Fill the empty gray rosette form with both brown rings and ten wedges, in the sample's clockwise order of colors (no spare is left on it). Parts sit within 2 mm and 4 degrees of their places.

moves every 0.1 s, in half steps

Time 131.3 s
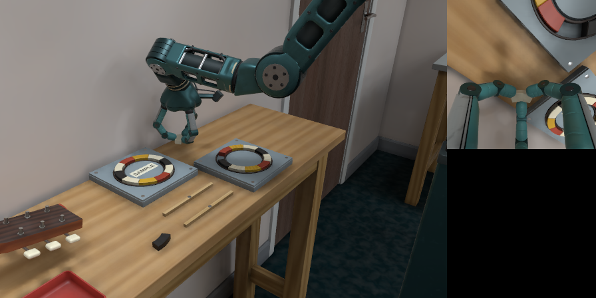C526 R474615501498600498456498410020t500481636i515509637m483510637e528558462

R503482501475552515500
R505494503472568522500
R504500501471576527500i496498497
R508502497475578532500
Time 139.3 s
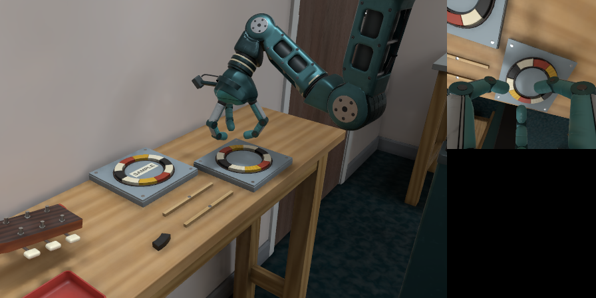C526 R507603481500600500575500566046t500469636i527516637m473516637e564569450

done
